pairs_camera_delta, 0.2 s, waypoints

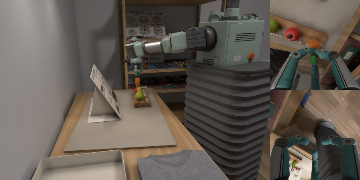R 567 -285 1395, 3 95 31, 30 29 -91, 35, tips 0 -26 132, 22 13 132, -22 13 133. L 14 -118 1455, 5 95 30, -79 -14 59, 5, tips 0 6 145, 9 -6 146, -12 -7 146. Base. Camera 1306, -3 -95 -30

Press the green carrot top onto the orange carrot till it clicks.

R: position x=+0 y=+0 z=+0 grip=-1 thumb thumb_x=+0 thumb_y=+1 thumb_z=+0 index index_x=+1 index_y=-1 index_z=+0 middle middle_x=+0 middle_y=+0 middle_z=+0 | L: position x=-1 y=+3 z=+1 rotation rx=+0.0 ry=+0.0 rz=+0.0 grip=+7 thumb thumb_x=-1 thumb_y=-14 thumb_z=-8 index index_x=-28 index_y=+11 index_z=-20 middle middle_x=+28 middle_y=+12 middle_z=-20 | base forward=+0 left=+0 turn_left=+0.0
